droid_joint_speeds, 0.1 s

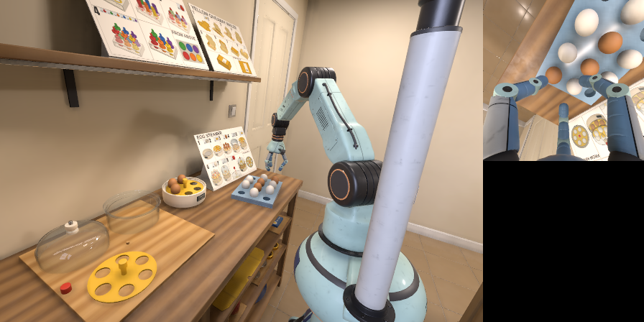R joints 49 41 84 5 52 -64, 379 -440 124, 1 0 -100, 98 20 1, 56, tips 0 -36 146, 31 18 146, -31 19 146. Torso joints 317. Base. Camera 22 619 540, 43 -83 -34, -87 -49 8

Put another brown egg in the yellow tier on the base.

[0.07, 0.18, -0.02, -0.02, -0.17, 0.03, 0.60, 0.000, 0.000, 0.000, 0.000, 0.000, 0.000, 0.000, 0.000, 0.000, 0.000, 0.000, 0.000, 0.00]
